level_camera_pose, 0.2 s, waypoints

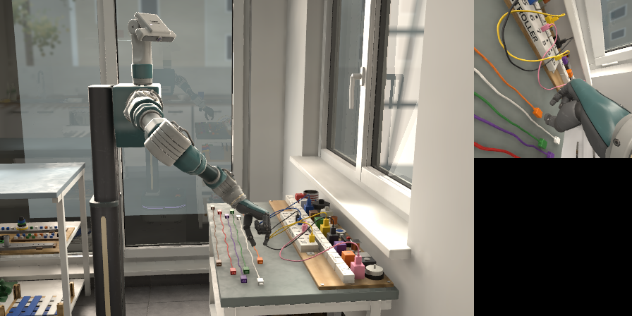R 74 572 1468, 9 88 -46, 99 -3 12, 10, tips 15 29 124, 15 65 126, 7 43 74, -10 40 66, -22 39 60. Base. Camera 1434, 0 20 98, 100 -1 0
R519643617509588454599497512010t500500500i500500500m500500500r500500500l500500500 B500500500

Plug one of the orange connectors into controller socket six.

R519646617509588454599496512011r500500499
